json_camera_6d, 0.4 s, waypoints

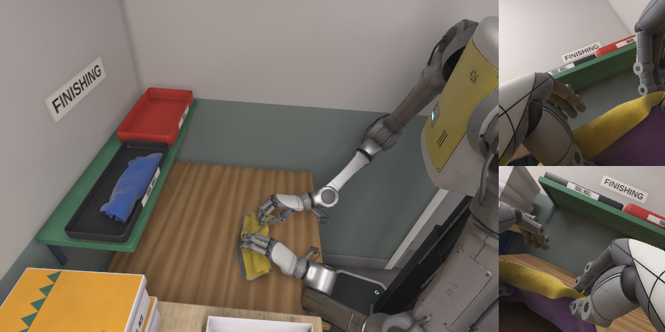R 52 197 999, -67 68 31, -74 -54 -40, 2, tips 17 41 134, 24 59 136, 6 59 135, -11 54 132. L 9 261 922, -82 6 57, 44 70 56, 75, tips 11 -5 134, 25 -96 136, 7 -96 135, -11 -96 131. Base. Camera 885, 4 -75 -66
{"right": {"position": [0.052, 0.197, 0.999], "rotation": [0.106, 0.494, -0.863, -0.738, -0.543, -0.401], "gripper": 0.002, "thumb": [0.017, 0.041, 0.134], "index": [0.024, 0.059, 0.136], "middle": [0.006, 0.059, 0.135], "ring": [-0.011, 0.054, 0.132]}, "left": {"position": [0.009, 0.261, 0.922], "rotation": [0.366, -0.713, 0.598, 0.440, 0.699, 0.564], "gripper": 0.075, "thumb": [0.011, -0.005, 0.134], "index": [0.025, -0.096, 0.136], "middle": [0.007, -0.096, 0.135], "ring": [-0.011, -0.096, 0.131]}, "base": [0.000, 0.000, 0.000]}

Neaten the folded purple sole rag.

{"right": {"position": [0.052, 0.196, 0.999], "rotation": [0.106, 0.493, -0.863, -0.738, -0.543, -0.401], "gripper": 0.000, "thumb": [0.018, 0.048, 0.132], "index": [0.024, 0.054, 0.134], "middle": [0.006, 0.058, 0.134], "ring": [-0.011, 0.054, 0.132]}, "left": {"position": [0.008, 0.265, 0.923], "rotation": [0.373, -0.725, 0.578, 0.468, 0.685, 0.558], "gripper": 0.063, "thumb": [0.012, -0.010, 0.134], "index": [0.025, -0.089, 0.136], "middle": [0.007, -0.089, 0.135], "ring": [-0.011, -0.090, 0.131]}, "base": [0.000, 0.000, 0.000]}
